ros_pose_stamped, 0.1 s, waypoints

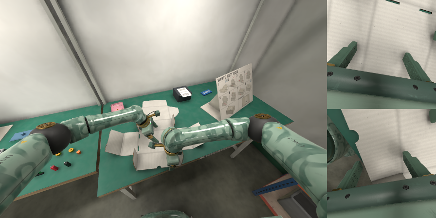R 367 -57 22, 7 1 -100, 100 3 7, 88. L 522 9 18, 1 -44 -90, -100 -3 0, 100. Base. Camera 149 -6 586, 71 -6 -70, -8 -100 0
right_pose: {position: {x: 0.3667, y: -0.0571, z: 0.0216}, orientation: {x: 0.697, y: 0.716, z: 0.026, w: 0.021}}
right_gripper: {position: 0.0880}
left_pose: {position: {x: 0.5217, y: 0.0087, z: 0.0177}, orientation: {x: 0.699, y: -0.678, z: 0.163, w: 0.158}}
left_gripper: {position: 0.0999}
base: {forward: 0.0000, left: 0.0000, turn_left: 0.000}

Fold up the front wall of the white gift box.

right_pose: {position: {x: 0.3674, y: -0.0572, z: 0.0201}, orientation: {x: 0.697, y: 0.715, z: 0.043, w: 0.035}}
right_gripper: {position: 0.0800}
left_pose: {position: {x: 0.5210, y: 0.0094, z: 0.0031}, orientation: {x: 0.703, y: -0.676, z: 0.155, w: 0.156}}
left_gripper: {position: 0.1002}
base: {forward: -0.0002, left: 0.0007, turn_left: 0.000}
